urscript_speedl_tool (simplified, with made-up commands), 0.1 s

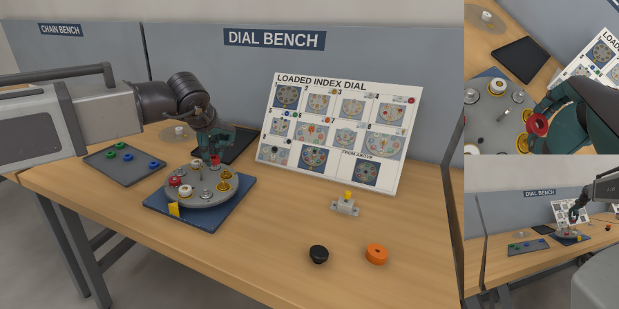R -59 363 624, -1 100 1, 41 0 91, 28, tips 14 26 121, 24 68 123, 6 69 123, -8 29 67, -17 31 59. Base. Camera 494, -1 50 87, 100 3 0

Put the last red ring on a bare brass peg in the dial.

speedl(in_tool([-0.072, 0.002, 0.109, 0.02, -0.01, 0.17]), a=5)
rq_move(219)
set_thumb([0.000, 0.000, 0.000])
set_index([0.000, 0.000, 0.000])
set_middle([0.000, 0.000, 0.000])
set_ring([0.000, 0.000, 0.000])
set_little([0.000, 0.000, 0.000])
set_base([0.000, 0.000, 0.00])
